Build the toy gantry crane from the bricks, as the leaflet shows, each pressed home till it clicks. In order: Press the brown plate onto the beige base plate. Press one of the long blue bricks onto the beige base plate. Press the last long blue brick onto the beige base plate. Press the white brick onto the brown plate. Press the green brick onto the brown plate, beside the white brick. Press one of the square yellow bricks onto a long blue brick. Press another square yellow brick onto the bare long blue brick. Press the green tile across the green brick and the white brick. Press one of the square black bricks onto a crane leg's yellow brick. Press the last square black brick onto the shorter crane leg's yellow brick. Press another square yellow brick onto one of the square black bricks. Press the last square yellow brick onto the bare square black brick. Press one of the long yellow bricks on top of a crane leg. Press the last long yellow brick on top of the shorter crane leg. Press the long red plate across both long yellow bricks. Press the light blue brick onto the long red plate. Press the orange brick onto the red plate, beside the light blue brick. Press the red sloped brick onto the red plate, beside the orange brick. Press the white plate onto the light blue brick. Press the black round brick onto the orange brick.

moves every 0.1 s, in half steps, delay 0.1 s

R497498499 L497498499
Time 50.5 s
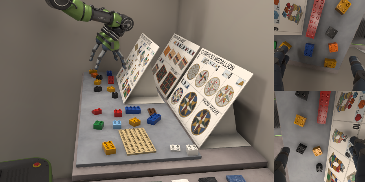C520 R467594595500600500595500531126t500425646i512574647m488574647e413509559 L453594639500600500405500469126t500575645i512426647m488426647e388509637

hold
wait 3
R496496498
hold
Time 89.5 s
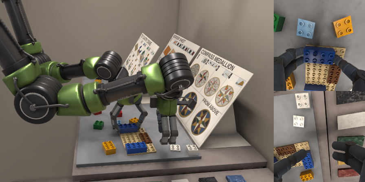C520 R521602428500600500513500401048t500467629i512532630m488532631e440566409 L494614468500600498597500524056t500536644i512462646m488462646e402573504

L493534504
L494522501
L496510500
L496508500
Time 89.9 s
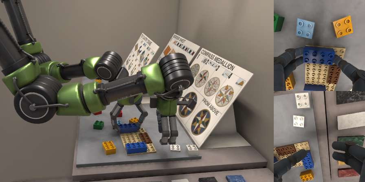C520 R522603428500600500513500401048t500467629i512532630m488532631e440566409 L494614468500600498597501524056t500535644i512461646m488461646e402573504

hold
hold
hold
hold
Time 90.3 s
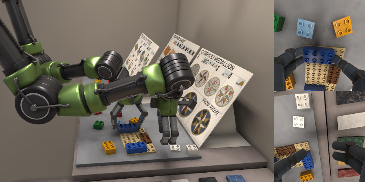C520 R522603428500600500513500401048t500467629i512532630m488532631e440566409 L494614468499600498597501524057t500535644i512461646m488461646e403573504

L495504503497500499500
L495502503
L495502503497500499500
L497506502
L495518503
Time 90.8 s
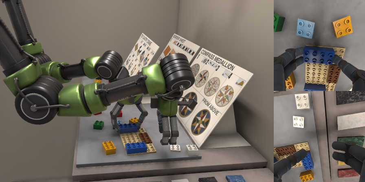C520 R522603427500600500513500401048t500467629i512532630m488532631e440566409 L494614468500600497597501524057t500535644i512461646m488461646e402573505

L494530501
L492534503
L492536503
hold
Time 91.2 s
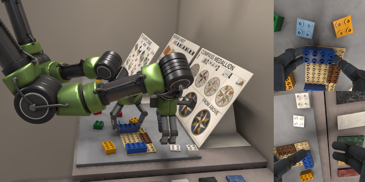C520 R521602428500600500513500401048t500467629i512532630m488532631e440566409 L494614468501600496597500524057t500535644i512461646m488461646e402573505

L493534504
L495522503
L497510502
L497508502
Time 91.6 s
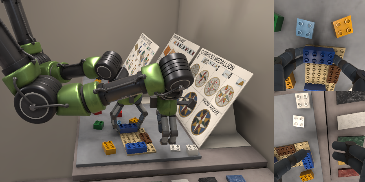C520 R522603428500600500513500401048t500467629i512532630m488532631e440566409 L495614468500600496597501524056t500535644i512461646m488461646e402573505

L497508502500500500500
hold
hold
L497500502497500499500
